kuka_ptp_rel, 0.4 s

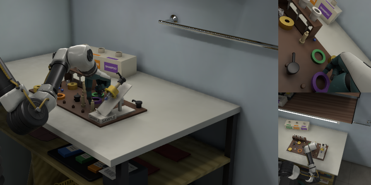R joints 2 35 122 28 -78 15, 448 -335 831, 1 0 -100, 100 5 1, 30, tips 15 13 124, 15 72 126, 6 44 73, -10 40 66, -22 39 59. Torso joints 298. Base. Camera -873 -1316 1469, 80 48 -35, 51 -86 0

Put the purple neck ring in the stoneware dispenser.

PTP_REL {A1 13.21, A2 -0.49, A3 -7.60, A4 1.33, A5 -6.90, A6 -0.55}
GRIP(14.0)
SET_thumb({thumb_x 0.1, thumb_y 4.7, thumb_z -0.5})
SET_index({index_x 0.4, index_y -5.3, index_z -0.8})
SET_middle({middle_x 0.0, middle_y 0.1, middle_z -2.2})
SET_ring({ring_x 0.0, ring_y 0.0, ring_z -2.0})
SET_little({little_x 0.5, little_y 0.0, little_z -2.5})
